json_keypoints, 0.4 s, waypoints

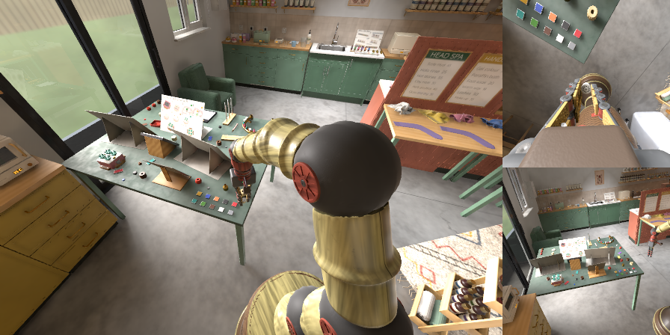R 485 -3 280, 1 0 -100, -18 -98 0, 20. Base. Camera 49 156 950, 64 -28 -72, -41 -91 0
{"arm": {"points": [484.1, -3.4, 399.6, 488.4, 16.3, 279.7, 481.2, -22.7, 279.5]}, "base": [0.0, 0.0, 0.000]}

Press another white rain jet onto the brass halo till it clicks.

{"arm": {"points": [483.2, -3.0, 400.0, 485.8, 7.0, 280.0, 482.2, -12.9, 280.0]}, "base": [-10.8, -23.8, 0.025]}
